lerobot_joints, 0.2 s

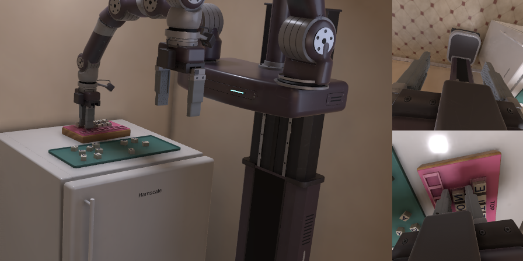R joints 82 75 11 60 0 33 -85, 131 -683 53, 0 -1 -100, 7 -100 1, 28. L joints -9 16 11 117 0 36 9, 391 134 321, 0 0 -100, 0 -100 0, 94. Torso joints 891. Base. Camera 1075 960 554, -65 -72 -26, -76 65 8
{"right_j1.pos": 81.7, "right_j2.pos": 75.1, "right_j3.pos": 10.6, "right_j4.pos": 60.2, "right_j5.pos": -0.4, "right_j6.pos": 33.4, "right_j7.pos": -85.1, "right_grip.pos": 29, "left_j1.pos": -9.0, "left_j2.pos": 16.0, "left_j3.pos": 11.3, "left_j4.pos": 116.5, "left_j5.pos": 0.1, "left_j6.pos": 36.2, "left_j7.pos": 8.9, "left_grip.pos": 100, "t1.pos": 891.4, "forward.pos": 0.0, "left.pos": 0.0, "turn_left.pos": 0.0}

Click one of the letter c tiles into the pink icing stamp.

{"right_j1.pos": 81.5, "right_j2.pos": 71.9, "right_j3.pos": 11.4, "right_j4.pos": 63.0, "right_j5.pos": -0.5, "right_j6.pos": 33.1, "right_j7.pos": -82.4, "right_grip.pos": 26, "left_j1.pos": -9.1, "left_j2.pos": 16.0, "left_j3.pos": 11.3, "left_j4.pos": 116.5, "left_j5.pos": 0.1, "left_j6.pos": 36.2, "left_j7.pos": 9.0, "left_grip.pos": 100, "t1.pos": 891.5, "forward.pos": -0.1, "left.pos": 0.1, "turn_left.pos": 0.0}
